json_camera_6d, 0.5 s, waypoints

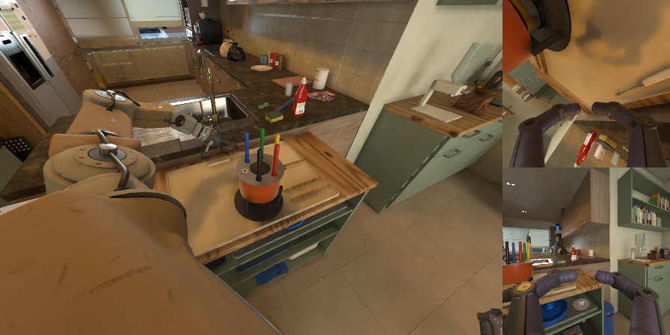R 420 232 288, 5 -83 55, 100 7 1, 23, tips 0 -20 130, 0 19 130. L -72 -74 787, 74 38 55, -61 3 79, 14, tips 0 16 130, 0 -15 130. Base. Head 50 42. Camera 591, 0 -74 -67
{"right": {"position": [0.420, 0.232, 0.288], "rotation": [0.047, -0.548, -0.835, 0.998, 0.067, 0.012], "gripper": 0.023, "thumb": [0.000, -0.020, 0.130], "index": [0.000, 0.019, 0.130]}, "left": {"position": [-0.072, -0.074, 0.787], "rotation": [-0.287, 0.922, -0.258, -0.608, 0.033, 0.793], "gripper": 0.014, "thumb": [0.000, 0.016, 0.130], "index": [0.000, -0.015, 0.130]}, "base": [0.000, 0.000, 0.000], "head": [0.875, 0.737]}

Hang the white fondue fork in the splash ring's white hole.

{"right": {"position": [0.420, 0.232, 0.288], "rotation": [0.047, -0.548, -0.835, 0.998, 0.068, 0.012], "gripper": 0.023, "thumb": [0.000, -0.020, 0.130], "index": [0.000, 0.019, 0.130]}, "left": {"position": [-0.132, -0.064, 0.836], "rotation": [-0.681, 0.724, 0.111, -0.516, -0.582, 0.628], "gripper": 0.014, "thumb": [0.000, 0.016, 0.130], "index": [0.000, -0.014, 0.130]}, "base": [0.000, 0.000, 0.000], "head": [0.873, 0.737]}
